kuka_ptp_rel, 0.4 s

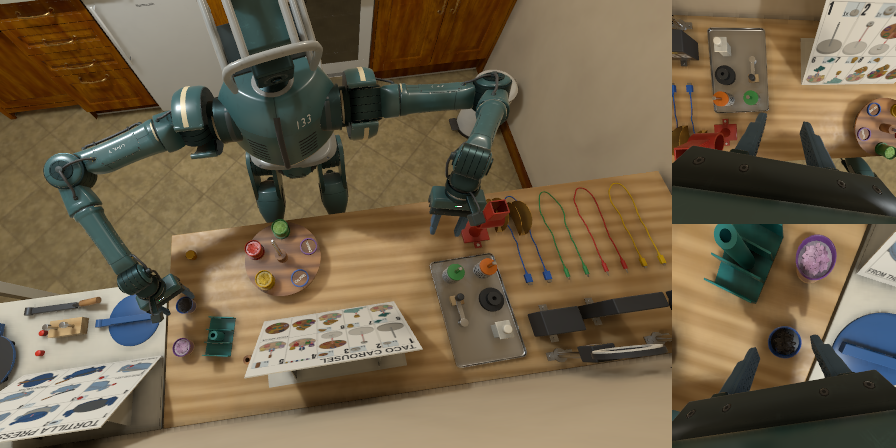R joints 100 72 -122 100 -90 57 -3, 448 -391 881, 15 9 -99, 50 -86 0, 72. L joints 139 82 -114 116 -81 91 22, 406 369 1142, 33 -7 -94, -22 -98 0, 48. Torso joints 420. Base. Camera 660 87 1920, -36 3 -93, 12 99 -2

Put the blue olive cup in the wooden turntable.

R: PTP_REL {A1 -0.21, A2 -0.11, A3 0.05, A4 -0.53, A5 0.24, A6 -0.15, A7 -0.47}
